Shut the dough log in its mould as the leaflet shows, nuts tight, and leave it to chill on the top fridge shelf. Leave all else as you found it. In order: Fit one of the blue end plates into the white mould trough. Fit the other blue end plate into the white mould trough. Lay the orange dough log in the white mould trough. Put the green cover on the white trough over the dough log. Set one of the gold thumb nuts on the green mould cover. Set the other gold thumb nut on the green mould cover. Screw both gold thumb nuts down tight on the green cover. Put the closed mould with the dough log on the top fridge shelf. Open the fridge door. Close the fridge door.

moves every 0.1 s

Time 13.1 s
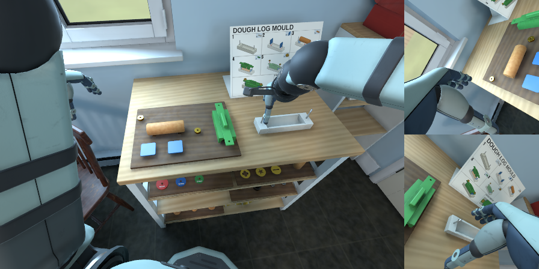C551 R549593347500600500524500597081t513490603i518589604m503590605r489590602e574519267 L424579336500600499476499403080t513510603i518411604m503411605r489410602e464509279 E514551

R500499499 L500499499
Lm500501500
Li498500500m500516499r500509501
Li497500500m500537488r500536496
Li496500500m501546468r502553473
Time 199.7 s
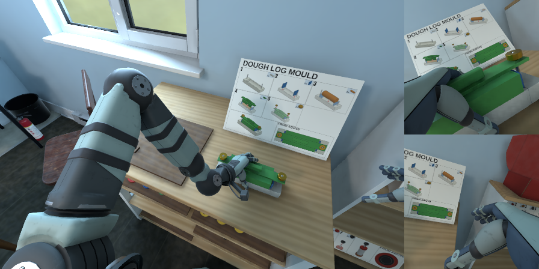C547 R600595298472581552573483566081t513490603i518589604m503589606r489590602e617549193 L541636330558581507462535414080t513510603i518411604m503410605r489410602e464550323 E524547

Lt500490502i499509502m500505500r500505500
Lt500491501i500505501r500505500
Li500501500m500505500r500505500
Lt500501500i500499500m500505500r500505500
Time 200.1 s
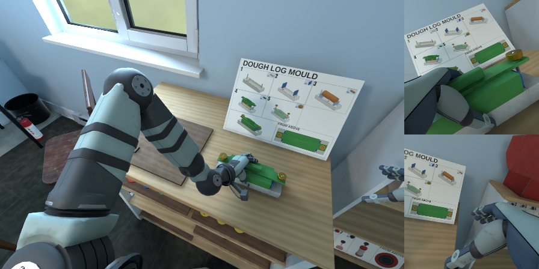C547 R600595298472581552573483566081t513490603i518589604m503589606r489590602e617549193 L541636330558581507462535414075t513503604i518414605m503416605r489417602e464550323 E524547

Lm500505500r500505500
Lm500505500r500505500
Lm500505500r500505500
Lm500505500r500505500
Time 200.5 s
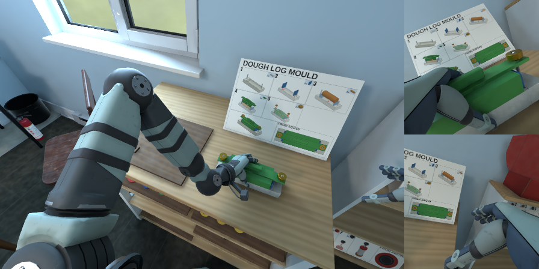C547 R600595298472581552573483566081t513490603i518589604m503589606r489590602e617549193 L541636330558581507462535414074t513504605i518413605m503423605r489423602e464550323 E524547

Lm500505500r500501500
Li500502501m500500499r500501500
Lt500490502i499507502m500502500r500502500
Lt501476501i499515503m500506500r500504500
L499500499500501500500t502462498i499523503m500511499r500506500
L499500499t502459495i499525502m500512498r500503500
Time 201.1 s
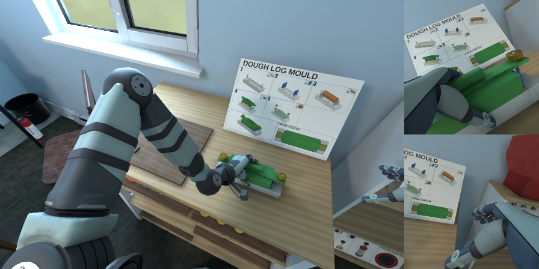C547 R600595298472581552573483566081t513490603i518589604m503589606r489590602e617549193 L541635330558581507462534414068t513501605i518415606m503424605r489425602e464550323 E524547

hold
Lt501460495i499521502r501501500
hold
Lr500502500
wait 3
R495493504503501502500e501500504 L499497499
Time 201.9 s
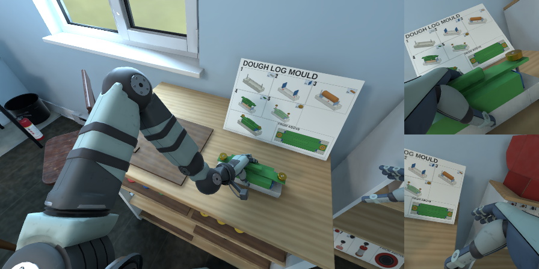C547 R600595298472581552573483566081t513490603i518589604m503589606r489590602e617549193 L541635330558581506461534414066t513500605i518417606m503425605r489425602e463550323 E524547

R492485510506502505500e501498509 L499492499
R488478516509504507500e501495515 L499479499
R484472521511505509500e502493519 L500466499501499499500
R482469523513505510500e501492523 L503459493497498499500t501462495i501516501m501512498
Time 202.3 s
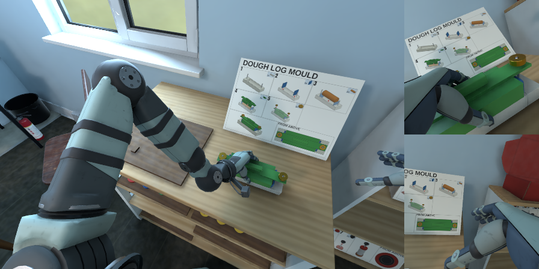C547 R596588304469573561578482560081t513490603i518589604m503589606r489590602e618548198 L541631329558582506461534414062t512498605i517422607m502425605r489425602e460544321 E524547

R482468523514505510500e497486524 L505458487493496500500i501515501r501503500
R482469523514506510500e493479525 L507468480488494500500
R482469523513506510500 L509482476485492500500
R482469524513505511500 L511491474483491501500t505463495i499514501r500505500
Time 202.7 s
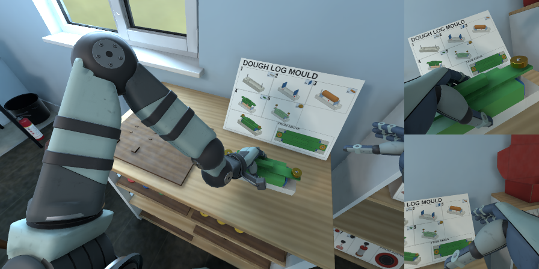C547 R589572316465552578586484549081t513490603i518589604m503589606r489590602e615539208 L544617321558582497468519407061t510498605i518422607m503425605r490425602e465531313 E524547

R482469524514505511500 L512493474483491501500
R482471523513506510500 L511494474483492500500
R481469524513506510500 L511494473483492500500
R480470524513505510500 L510494474483492500500
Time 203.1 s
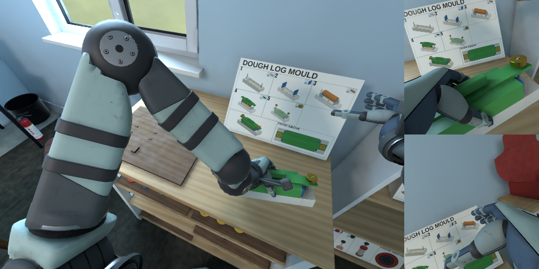C547 R582560326465533588591489540081t513490603i518589604m503589606r489590602e607529220 L549616311558580485478497402061t510498605i517422607m503425605r489425602e474526306 E524547

R481470524513505510500 L511493473483492500500t506463495
R482470524513506510500 L511494473483492500500
R482471523513506510500 L511494473483492500500
R484476519511505508500 L511495473482492501500
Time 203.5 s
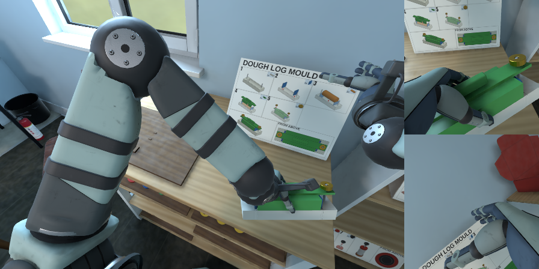C547 R574545338470507595595497530081t513490603i518589604m503589606r489590602e596521233 L556614298561574471492469405061t512498605i517422607m503425605r489425602e478525302 E524547

R488482513508503506500 L510495474482493501500
R494490506 L510495473483493500500
R498496501502501501500 L511494473483492500500
R499499498 L511494473483492500500
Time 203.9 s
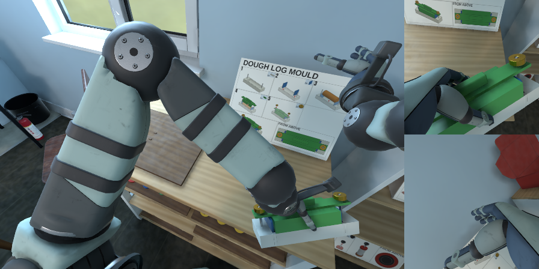C547 R572540342473499596596500527081t513490603i518589604m503589606r489590602e592520238 L560612288564567461501449414062t512498605i517421607m503425605r489425602e482526302 E524547

L511495472482493500500
L510496473483493500500
L510495474483492501500
L510495473482492501500
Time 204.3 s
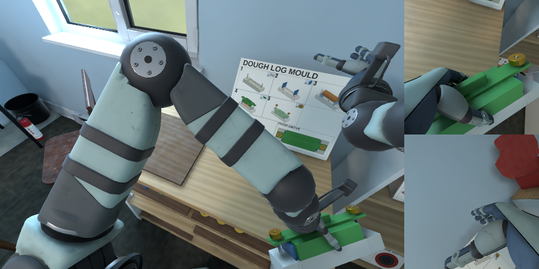C547 R572540342473498596596500527081t513490603i518589604m503589606r489590602e591520238 L566611275569555453512427433062t512497606i517421607m503424605r489425602e485529303 E524547

L510495473483493500500m501514498r500506501
L508496478486494500500
L505496485490495500500t504465495r500508500
L502497492494498500500
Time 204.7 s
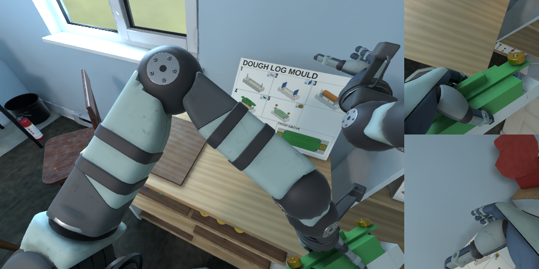C547 R572540342473498596596500527081t513490603i518589604m503589606r489590602e591520238 L571610266574545449518415451062t513497606i517420606m503424605r489425603e488533304 E524547

L499497497
hold
hold
hold
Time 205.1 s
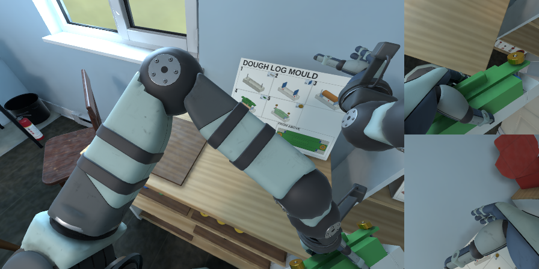C547 R572540342473498596596500527081t513490603i518589604m503589606r489590602e591520238 L571609265574544448518414453062t514497606i517420606m503424605r489425602e489533304 E524547

hold
hold
R497499499 Lt502465495
hold
hold
L498498499
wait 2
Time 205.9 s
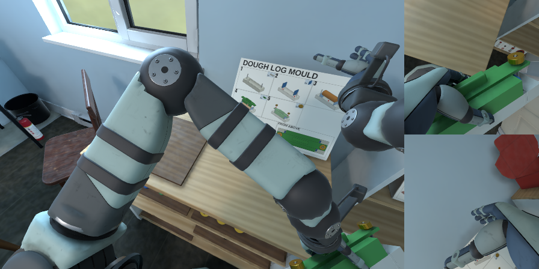C547 R572540342473498596596500527081t513490603i518589604m503589606r489590602e591520238 L571610265574544448518414453062t513497606i517420606m503424605r489425602e489533304 E524547

hold
Lt501465495i500516501 E512498
E537493
E570487
E603480
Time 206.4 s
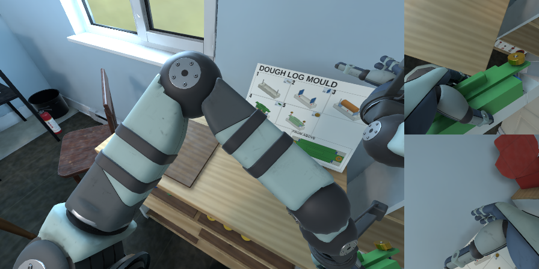C546 R581541336481498598598500519081t513490603i518589604m503589606r489590602e592520231 L574610259569544442514414451061t512497606i517421606m503424605r489425602e495534305 E529546

E627475
E641472
E640473
E627475
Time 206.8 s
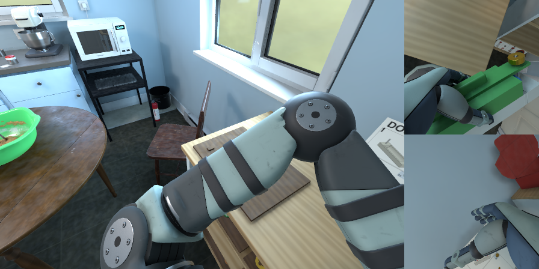C539 R628543269541498591591500459081t513490603i518589604m503589606r489590602e576523177 L578613210523544413484414452061t512497606i517421606m503424605r489425602e540536293 E564539

E603480
E569487
hold
hold
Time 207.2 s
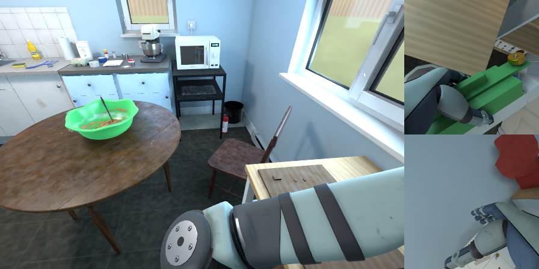C535 R634545222570498572572500430081t513490603i518589604m503589606r489590602e554525153 L567614184492544410468414461061t512497606i517421606m503424605r489425602e560538274 E584535

hold
hold
hold
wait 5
B499501503
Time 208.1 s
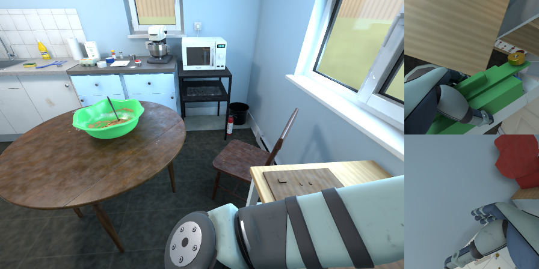C535 R634545218572498569570500428081t513490603i518589604m503589606r489590602e552525151 L566614182490544411467414461061t512497606i517421606m503424605r489425602e561538273 E586535

B498503508
B496505515
B494507521
B493510526
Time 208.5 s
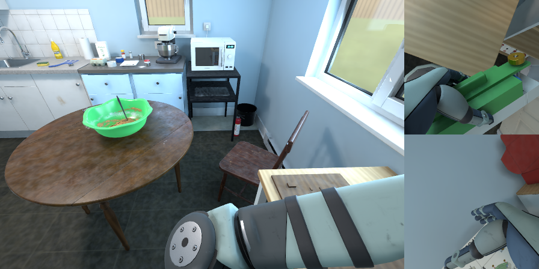C535 R634545218572498570570500428081t513490603i518589604m503589606r489590602e552525152 L566614182490544411467414461061t512497606i517421606m503424605r489425602e561538273 E586535

R497498502 B491512532
B489513538
B488515543
B487517548
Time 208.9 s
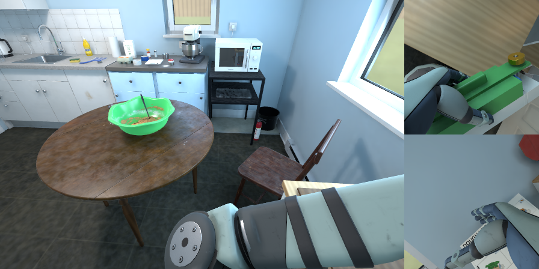C535 R634545218572498570570500428081t513490603i518589604m503589606r489590602e551525150 L566614182490544411467414461061t512497606i517421606m503424605r489425602e563538271 E586535

B485519553
B484520558
Li500514501 B482522563
B481523566
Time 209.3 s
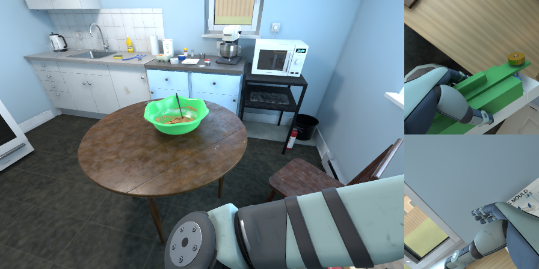C535 R634545218572498570570500428081t513490603i518589604m503589606r489590602e551525149 L566614182490544411467414462061t512497606i517421606m503424605r489425602e563538270 E586535

B479524571
B479525574
B478526577
B477527580
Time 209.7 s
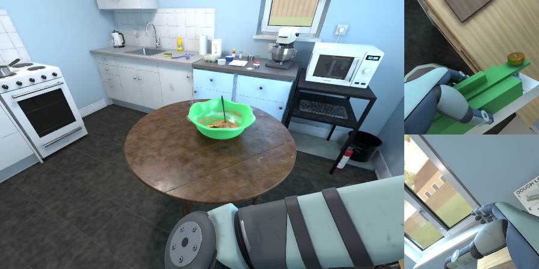C535 R634545218572498570570500428081t513490603i518589604m503589606r489590602e550525148 L566614182489544411467414462061t512496606i517421606m503424605r489424602e563538269 E586535

B476527581
B475528583
B475529585
B475529585
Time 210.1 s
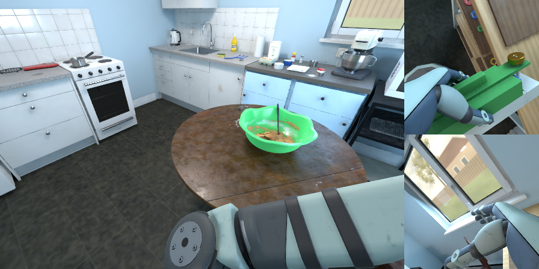C535 R634545218572498569570500428081t513490603i518589604m503589606r489590602e551525147 L566614181490544411467414462061t512496606i517421606m503424605r489424602e564538268 E586535

B475530587
B475530588
B475529587
B475528585
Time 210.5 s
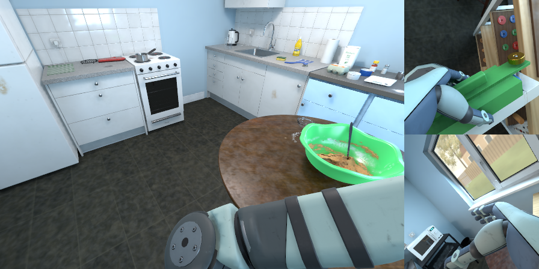C535 R634545218572498569569500428081t513490603i518589604m503589606r489590602e550525147 L566614181489544411467414462061t512496606i517421606m503424605r489424602e563538268 E586535

B475528584
B476528581
B477528580
B477527579
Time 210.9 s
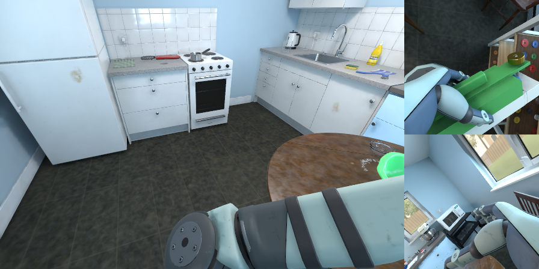C535 R634545218572498569570500428081t513490603i518589604m503589606r489590602e551525148 L566614182489544411467414462061t512496606i517421606m503424605r489424602e564538269 E586535

B478526576
B479524572
B480523568
B481522565
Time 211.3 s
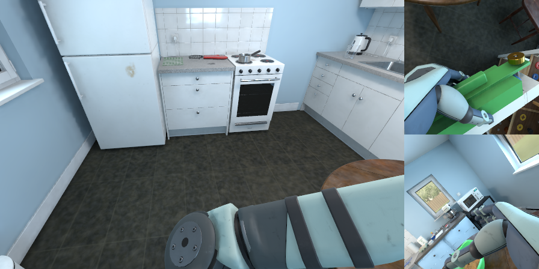C535 R634545218572498569569500428081t513490603i518589604m503589606r489590602e551525148 L566614181490544411467414462061t512496606i517421606m503424605r489424602e563538269 E586535

B483521560
B485520556
B486518551
B487516546
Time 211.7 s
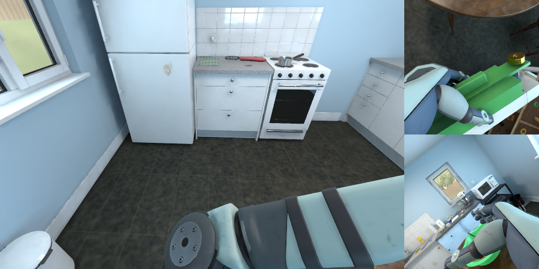C535 R634545218572498569569500428081t513490603i518589604m503589606r489590602e551525149 L566614181489544411467414462061t512496606i517421606m503424605r489424602e563538270 E586535

B488514541
B490512535
B492510530
B494508524
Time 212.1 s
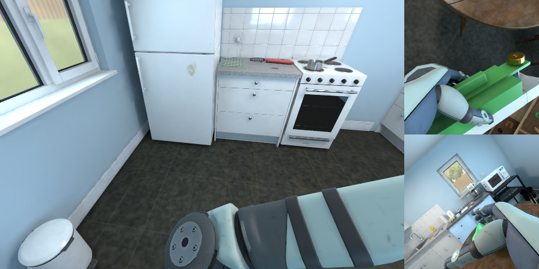C535 R634545218572498569569500428081t513490603i518589604m503589606r489590602e552525150 L566614181490544411467414462061t512496606i517421606m503424605r489424602e562538271 E586535

B496506517
B497504511
B498502506
hold
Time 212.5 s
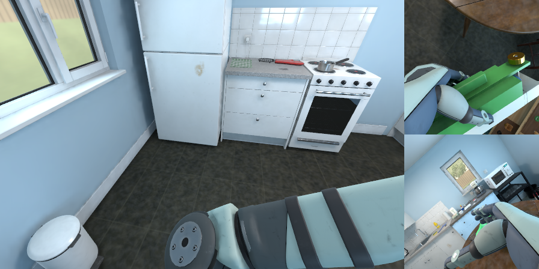C535 R634545218572498569569500428081t513490603i518589604m503589606r489590602e552525151 L566614181490544411467414462061t512496606i517421606m503424605r489424602e561538272 E586535

hold
hold
hold
hold
hold
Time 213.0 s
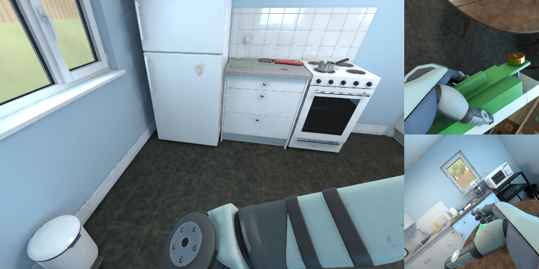C535 R634545218572498569570500428081t513490603i518589604m503589606r489590602e552525151 L566614182490544411467414461061t512496606i517421606m503424605r489424602e561538273 E586535

hold
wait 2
L499507504500501500500
L499519507500502500500
L498532511500504501500
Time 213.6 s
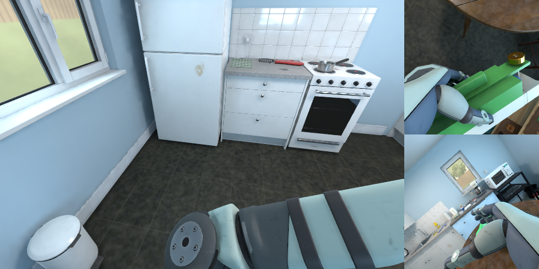C535 R634545218572498569570500428081t513490603i518589604m503589606r489590602e552525151 L566619183488544411466414462061t512496606i517421606m503424605r489424602e563540273 E586535

L498539513499505501500
L498544514499505500500
L499544513500505500500
L498544513500505500500
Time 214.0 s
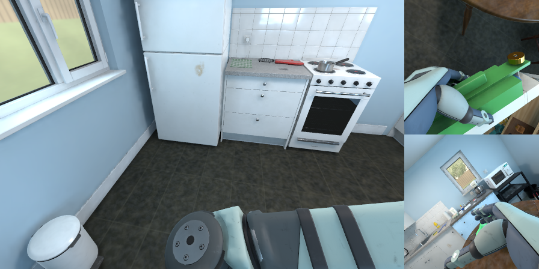C535 R634545218572498570570500428081t513490603i518589604m503589606r489590602e552525151 L565638187481543412464413465061t512496606i517421606m503424605r489424602e569553273 E586535

L498543513500504500500
L498534511500504500500
L498523508
L499511505
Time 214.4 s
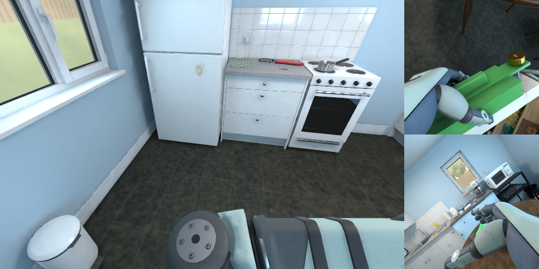C535 R634545218572498570570500428081t513490603i518589604m503589606r489590602e552525151 L565653191477543413462414467061t512496606i517420606m503424605r489424602e572564274 E586535

L499503503500501501500
hold
L498497501
hold
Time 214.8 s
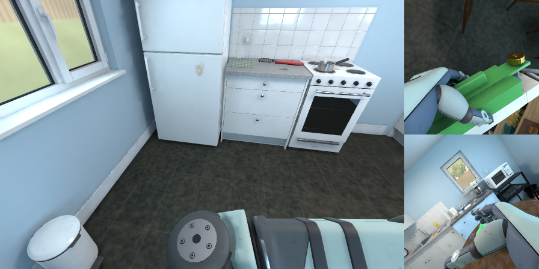C535 R634545218572498569570500428081t513490603i518589604m503589606r489590602e552525151 L565655192476543413462413467061t512496606i517420606m503423605r489424602e573565275 E586535

hold
L499498501
R498502501 L499500501
R498506501e501508500 L499504501e500508503
R498510501e501513500 L499509501e500512503
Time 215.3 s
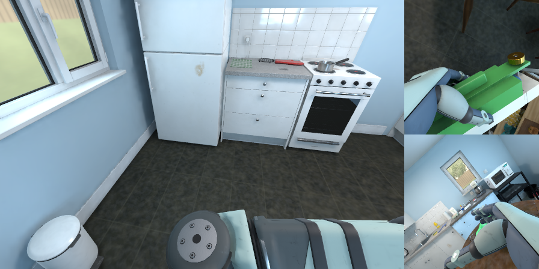C535 R634545218572498569570500428081t513490603i518589604m503589606r489590602e552525151 L565655192476543413462413467061t512496606i517420606m503423605r489424602e573566275 E586535

R498514502e501517500 L499513502e500515503
R498517502e501519501 L499515501e500517502
R498521501e502522501 L499519501e500521502
R498524501e503523501 L499522501e501524501
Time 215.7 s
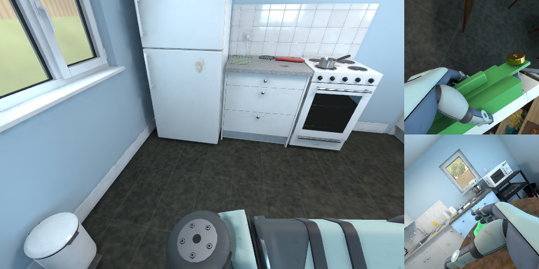C535 R634545218572498569569500428081t513490603i518589604m503589606r489590602e552525151 L565655192476543413462413467061t512496606i517420606m503423605r489424602e573566275 E586535

R498525501e503523501 L499523501e501524501
R499522501e502522501 L499521501e500522501
R498519501e501521500 L499518501e500520501
R498518501e501521500 L499517501e500519502
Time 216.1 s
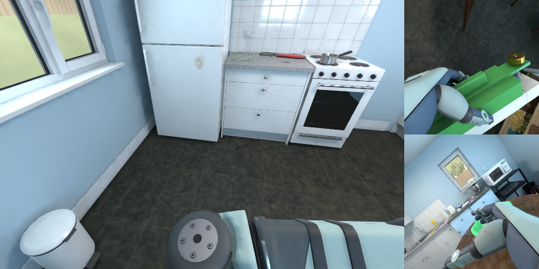C535 R634547218572498569569500428081t513490603i518589604m503589606r489590602e552525151 L565656192476543413462413467061t512496606i517420606m503423605r489424602e573567275 E586535

R498520502e502522501 L499518501e500520502
R498519502e501522501 L499518502e500520502
R498519501e501522500 L500518502e500520502
R498519501e501522500 L500517501e500519501
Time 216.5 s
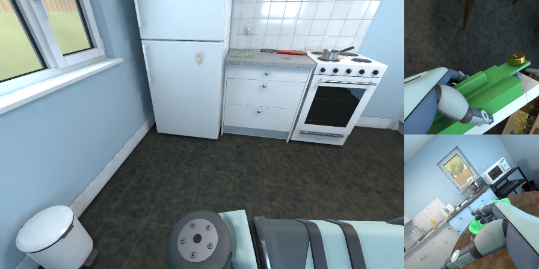C535 R634546218572498569569500428081t513490603i518589604m503589606r489590602e553525151 L565656192476543413462413467061t512496606i517420606m503423605r489424602e573567275 E586535

R498520501e501522500 L499518501e500520501
R498521501e502522501 L499520501e500522501
R498521501e502522501 L499520501e500522501
R499519501e501521500 L499517501e500520501
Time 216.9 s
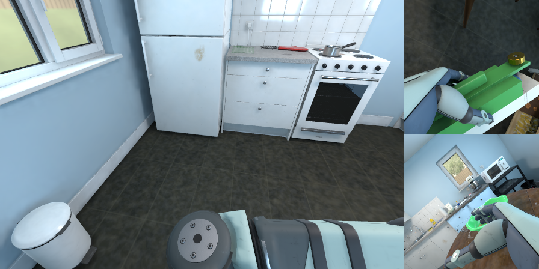C535 R634547218572498569569500428081t513490603i518589604m503589606r489590602e553525151 L565657192476543413462413467061t512496606i517420606m503423605r489424602e573567275 E586535

R499518501e501521500 L499516501t503467496i500513502m501515499r500509501e500519501
R498518501e501521500 L499516501e500519501
R498520501e501521501 L499518501e500520501
R498520501e501521501 L499518501m501517498r500508500e500520501
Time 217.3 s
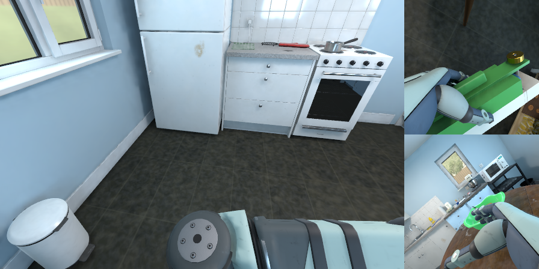C535 R634547218572498569569500428081t513490603i518589604m503589606r489590602e553526151 L565656192476543413462413467062t513496606i518418606m503423606r489424603e573568275 E586535

R498519502e501521501 L500519501e500520501
R498519502e501522500 L500519501e500521501
R498520501e501523500 L499519501e500521501
R499520501e501522500 L499517501e500520502
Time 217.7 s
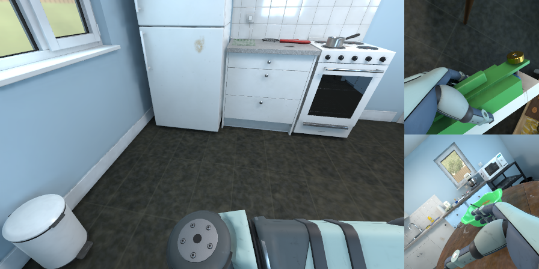C535 R634546218572498569570500428081t513490603i518589604m503589606r489590602e553525151 L565656192476543413462413467062t513496606i518418606m503423606r489424603e573567275 E586535

R499520501e501521500 L499517501e500520502
R498520501e501521500 L499519501e500521501
R498519501e501522500 L499519501e500521501
R498519501e501522500 L500518501t501468495e500520501
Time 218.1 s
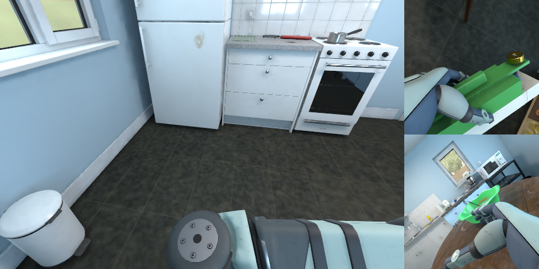C535 R634546218572498570570500428081t513490603i518589604m503589606r489590602e553525151 L565656192476543413462413467062t513496606i518418606m503423606r489424603e573567275 E586535

R499520501e501522500 L500518501e500520501
R499519501e501522500 L499517501e500519502
R499516501e500521500 L499514501e499518502
R498512501e499518499 L499510501e499514502
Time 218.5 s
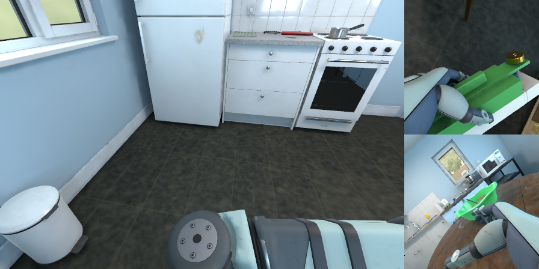C535 R634546218572498569569500428081t513490603i518589604m503589606r489590602e553525151 L565655192476543413462413467062t513496606i518418606m503423606r489424603e573566275 E586535

R498507501e499512500 L500506501e500510501
R498503501 L499502501
hold
L499499501
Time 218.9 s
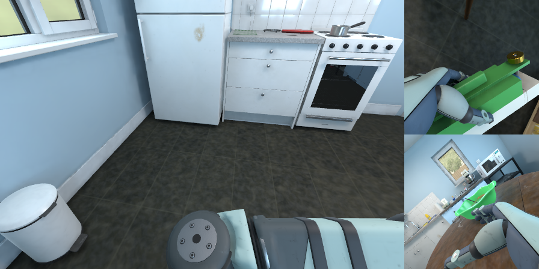C535 R634544218572498570570500428081t513490603i518589604m503589606r489590602e552524151 L565654192476543413462413467062t513496606i518418606m503423606r489424603e573565275 E586535

hold
hold
hold
hold
B500502502
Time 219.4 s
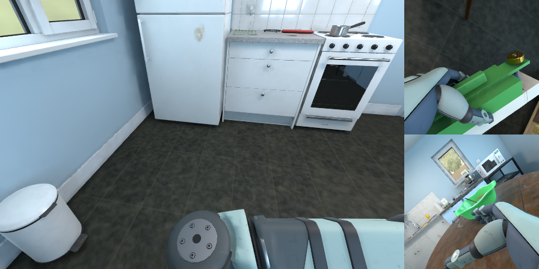C535 R634545218572498569570500428081t513490603i518589604m503589606r489590602e552525151 L565655192476543413462413467062t513496606i518418606m503423606r489424603e573565275 E586535

Lt500468495m500516498r501508500 B501508506
B502515512
B504523519
B504531525
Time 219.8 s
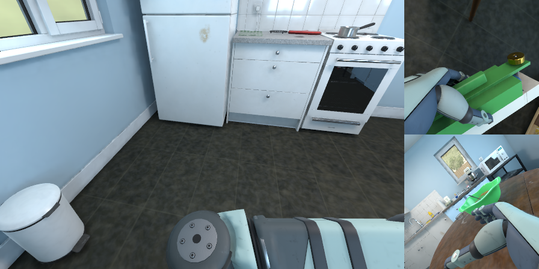C535 R634545218572498570570500428081t513490603i518589604m503589606r489590602e552525152 L565655193476543413462413467062t512496606i518418606m503423606r489424603e573565276 E586535

B505538531
B506544536
B506550540
B506556545
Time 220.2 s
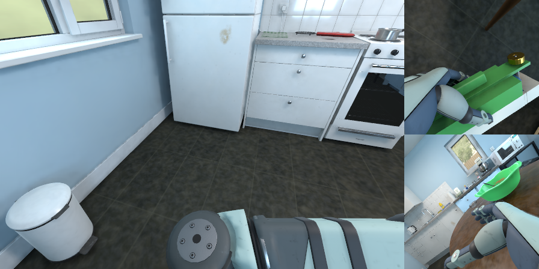C535 R634545218572498570570500428081t513490603i518589604m503589606r489590602e552525152 L565655193476543413462413467062t511496606i518418606m503423606r489424603e573565276 E586535

R498499502 B507561549
B507565553
B507567555
B507570557
